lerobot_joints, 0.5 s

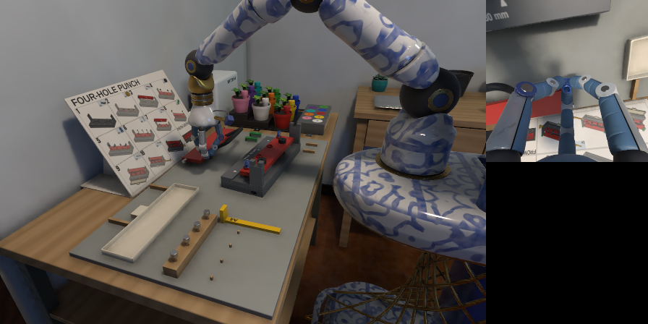R joints -15 46 -20 84 18 54 -55, 599 21 78, 0 0 -100, 70 71 0, 8, tips 0 -12 147, 11 6 147, -10 6 146. Torso joints 521. Base. Camera 209 743 453, 32 -83 -45, -94 -34 -3
{"j1.pos": -15.4, "j2.pos": 45.6, "j3.pos": -20.3, "j4.pos": 83.6, "j5.pos": 17.9, "j6.pos": 53.7, "j7.pos": -55.2, "grip.pos": 6, "thumb_x.pos": 0.0, "thumb_y.pos": -12.5, "thumb_z.pos": 146.6, "index_x.pos": 10.5, "index_y.pos": 6.1, "index_z.pos": 146.6, "middle_x.pos": -10.1, "middle_y.pos": 6.1, "middle_z.pos": 146.3, "t1.pos": 520.6, "forward.pos": 0.0, "left.pos": 0.0, "turn_left.pos": 0.0}

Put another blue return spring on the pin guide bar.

{"j1.pos": -18.3, "j2.pos": 27.8, "j3.pos": -24.3, "j4.pos": 112.6, "j5.pos": 16.1, "j6.pos": 43.4, "j7.pos": -50.9, "grip.pos": 0, "thumb_x.pos": 0.0, "thumb_y.pos": -5.7, "thumb_z.pos": 143.6, "index_x.pos": 2.5, "index_y.pos": 0.8, "index_z.pos": 142.0, "middle_x.pos": -3.0, "middle_y.pos": 1.3, "middle_z.pos": 142.3, "t1.pos": 520.6, "forward.pos": -0.1, "left.pos": 0.2, "turn_left.pos": 0.0}
